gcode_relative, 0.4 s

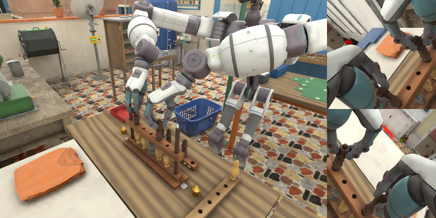R 791 -178 225, 11 -4 -99, 93 35 9, 11, tips 21 43 153, 34 73 155, 9 75 154. L 807 -28 225, 11 1 -99, -85 52 -9, 16, tips 21 -37 153, 34 -71 155, 9 -75 155. Base. Camera 1247 396 623, -65 -59 -49, -67 74 0

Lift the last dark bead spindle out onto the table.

T1 G91 G1 X-4.9 Y0.8 Z21.1 A0.0 B0.0 C0.0 S0.0
T1 M100 (index) -0.1 -1.1 -0.9
T1 M100 (middle) -0.9 -1.1 0.0
T2 G91 G1 X-5.4 Y0.1 Z21.5 A0.0 B0.0 C0.0 S0.0
T2 M100 (thumb) 0.5 -8.0 -1.3
T2 M100 (index) -0.5 0.0 -0.4
T2 M100 (middle) 0.0 3.3 -0.8
